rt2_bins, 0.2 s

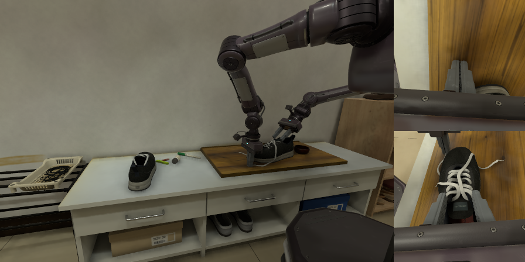R 492 33 532, -15 76 -64, 98 19 0, 41. L 412 240 432, 0 0 -100, 100 3 0, 1. Base. Camera -331 704 808, 94 -25 -25, -25 -97 2

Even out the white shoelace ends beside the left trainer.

0 128 128 128 128 128 128 162 129 128 146 128 128 128 255 128 128 128
